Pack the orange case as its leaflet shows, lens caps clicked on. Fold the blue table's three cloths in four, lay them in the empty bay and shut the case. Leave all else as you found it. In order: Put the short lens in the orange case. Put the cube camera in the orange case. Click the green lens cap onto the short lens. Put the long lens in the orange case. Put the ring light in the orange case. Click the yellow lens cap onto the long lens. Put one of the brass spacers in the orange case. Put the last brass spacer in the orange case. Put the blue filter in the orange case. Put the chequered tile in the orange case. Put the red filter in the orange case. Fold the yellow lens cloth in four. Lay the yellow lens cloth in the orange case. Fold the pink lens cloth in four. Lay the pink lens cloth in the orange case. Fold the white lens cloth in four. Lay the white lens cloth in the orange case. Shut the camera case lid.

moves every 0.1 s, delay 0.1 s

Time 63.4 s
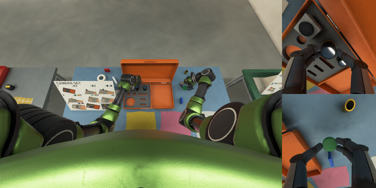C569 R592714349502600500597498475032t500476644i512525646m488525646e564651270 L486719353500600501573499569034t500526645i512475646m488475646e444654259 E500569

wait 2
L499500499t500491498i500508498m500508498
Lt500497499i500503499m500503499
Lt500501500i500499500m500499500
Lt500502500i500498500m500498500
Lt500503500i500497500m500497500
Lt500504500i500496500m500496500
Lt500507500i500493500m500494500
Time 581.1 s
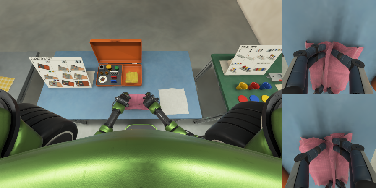C568 R513734323500600497498497400015t500485644i512517646m488517646e560652240 L465734323500600494502506600010t500513642i512486644m488485644e434651233 E500569

Rt500497502i500500501 Li500504500m500504500
R500502499498500500500t500496502 L500500498500500500500t500497500i500504500m500504500
Rt500497501 L500499499501500500500t500497500i500504500m500504500
R500502500t500503499i500496499m500496499 Lt500497500i500504499m500504499
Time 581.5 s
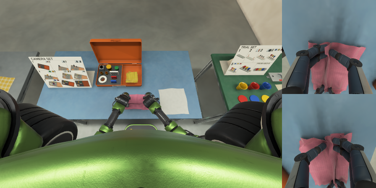C568 R513734323500600496498496400015t500485644i512517646m488517646e560652240 L465734322500600493502507600001t500508641i512491644m488490644e434651232 E500569

R500502500498500500500t500508497i500493497m500492497 L500500499500500500500t500496499i500504499m500504499
Rt500510496i500491496m500490497 L500500500499500500500t500496499m500504499
Rt500508497 L500500500498500500500
R501500499499500500500i500495499m500495499 L500500500497500500500t500496499i500504499m500504499
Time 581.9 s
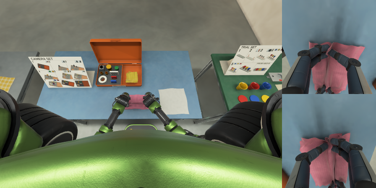C568 R513734323500600494498494400001t500492641i512510644m488510644e559652241 L465734322500600493502507600000t500506641i512493644m488492644e434651232 E500569

R501500499498500500500 L500500499497500500500
R501500500497500500500t500503500i500497500m500497500 L500500499m500505499
R500500500497500500500 Lt500495498i500505498
Rt500504499m500497499
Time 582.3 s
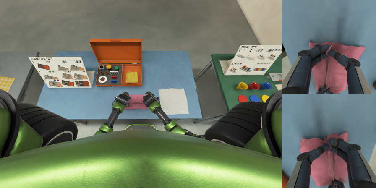C568 R513734323500600492498492400000t500494641i512507643m488508644e559652241 L465734322500600490502510600000t500506642i512493644m488492644e435651233 E500569

Rt500504499i500496499m500496499 Lm500505498
hold
Rt500505499m500495499
Rt500505498i500495499
hold
Rt500506498m500494498
Ri500494498
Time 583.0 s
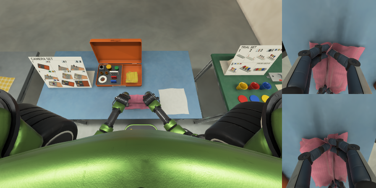C568 R513734323500600491498491400000t500495643i512507645m488507645e558652242 L465734322500600490502510599000t500506642i512493644m488492645e435651233 E500569

R500500499 L500499499
R501498499501500500500 L500497500502500500500
R501495499503501500500m500493497 L500494500503500500500
R501491499505502500500t500507497 L500491500505500500500
R500489499506502500500i500493498 L500488500506501500500
R500486500507502500500 L500486501507501500500
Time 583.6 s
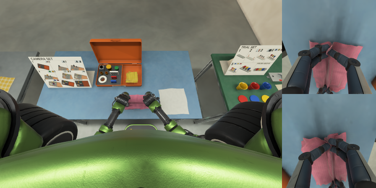C568 R513732323500600494497494400000t500495643i512507645m488507645e559652240 L465732322500600493502507600000t500506642i512493644m488493645e434651232 E500569

R500485500507502500500 L500485502507501500500
R500483501508502500500 L500484503507501500500
R500482501508503500500 L501482505508501499500
R501479503508502499500 L501479506508500499500
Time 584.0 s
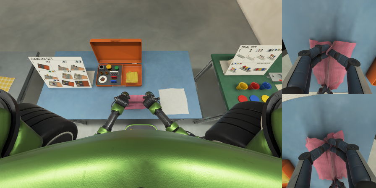C568 R513727324500600503494503400000t500495643i512507645m488507645e562652238 L465727324500600502503498600000t500506642i512493644m488493645e432650228 E500569

R501477504508502499500 L501477507508500499500
R501473506507501499500 L500473510508500500500
R501469509507501500500 L501469514507500500500
R502467513506501500500 L501467518506500500500
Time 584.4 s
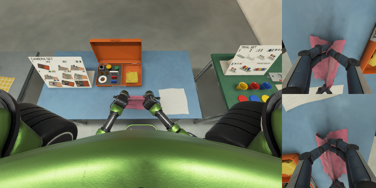C568 R513720325501600510493510401000t500495643i512506645m488507645e564651236 L465720326501600509503491600000t500506642i512493644m488493645e431649226 E500569

R503468515506500500500 L501467520506500500500
R503470517505500499500 L501470522505500500500
R502474518505499499500 L501474522505500500500
R502478519505500499500 L501478522505500500500
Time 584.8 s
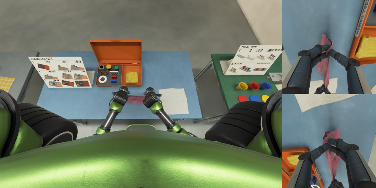C568 R514710331501599516493516402000t500495643i512506645m488507645e564651236 L466710334501599516503484599000t500506642i512493644m488493645e432650228 E500569

R502482519505500499500 L501482521505500500500
R502485519505500499500 L501486521505500499500
R501488518505500500500 L501488520505500499500
R501490517505500500500 L501490519505500500500
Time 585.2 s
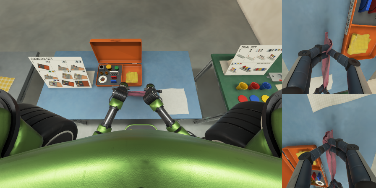C568 R514705337502598521493521403000t500495643i512506645m488507645e562652237 L466705340502598521503479598000t500506642i512493644m488493645e434651231 E500569

R501492517504500500500 L501491518504500500500
R502493516504500500500 L501493516504500500500
R502495515504500500500 L501495515504500500500
R501496514 L501496514
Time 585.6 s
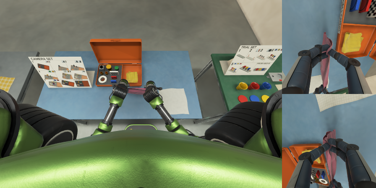C568 R515702343502597525493525404000t500495643i512506645m488507645e560652239 L466702346502597525503475597000t500506642i512493644m488493645e436651234 E500569

R501497512503500499500 L501497512503500500500
L501498508
hold
hold
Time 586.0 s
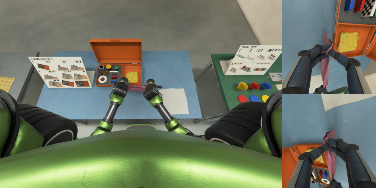C568 R515702346502596527493528404000t500495643i512506645m488507645e559652240 L467702349502596527503473596000t500506642i512493644m488493645e436652236 E500569

hold
hold
hold
L500499499
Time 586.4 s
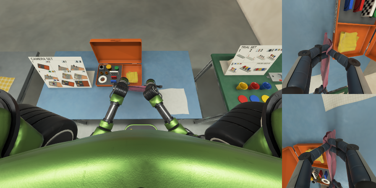C568 R515702346502596528493528404000t500495643i512506645m488507645e559652241 L467702349502596528503472596000t500506642i512493644m488493645e436652236 E500569

hold
hold
R500502499 L500502499
R500506499 L500505499
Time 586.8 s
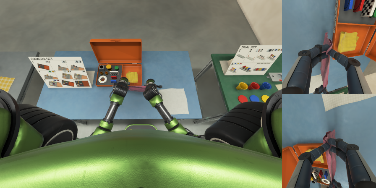C568 R515702346502596528493528404000t500495643i512506645m488507645e559652241 L467702349502596527503472596000t500506642i512493644m488493645e436652236 E500569

R500509499 L500509499
R500510499 L500510499501500500500
R500510499501500500500 L500511499
R500511499 L500511498
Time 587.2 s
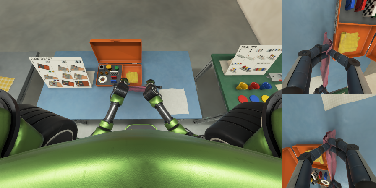C568 R515704346502596528493528404000t500495643i512506645m488507645e559652241 L467704350502596528503472596000t500506642i512493644m488493645e437652236 E500569

R500511498 L500511498501500500500
R500511498501500500500 L500510498
R500511498 L500511498
R500510498501500501500 L500511497501500500500
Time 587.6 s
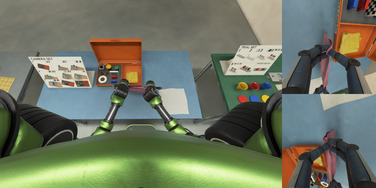C568 R515709346502596529493529404000t500495643i512506645m488507645e559652241 L467708349502596529503471596000t500506642i512493644m488493645e436652236 E500569

R500510496 L500510496
R500510494502500500500 L500510494501500500500
R500509493 L500509493502500499500
R500509492502500500500 L500509492
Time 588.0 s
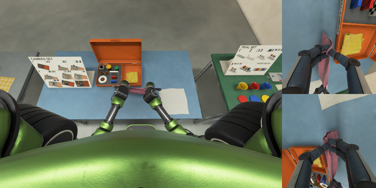C568 R515711345502595530493530405000t500495643i512506645m488507645e559652240 L467711348502596529503471596000t500506642i512493644m488493645e436652235 E500569

R500509491502500500500 L499509491503500500500
R500511490503500500500 L499510490503500500500
R499511489503500500500 L499511489503500500500
R499511488504500500500 L499511488503500500500
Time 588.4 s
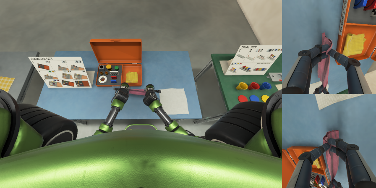C568 R515715342502595532493533406000t500495643i512506645m488507645e561652238 L467715346502595532503468595000t500506642i512493644m488493645e435651232 E500569

R499511487504500500500 L499511487504500500500
R499511486504500500500 L499511487504500500500
R500511486504500500500 L499511485504500500500
R499511485504500500500 L499511485504500499500
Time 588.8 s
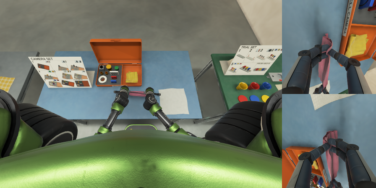C568 R514718339502593536493536407000t500495643i512506645m488507645e563651237 L466718343502593536503464593000t500506642i512493644m488493645e433650229 E500569

R499511485504500500500 L499511485504500499500
R499511484503500499500 L499511484504500499500
R499511484503500499500 L499511484504500500500
R499511485503500500500 L499511484
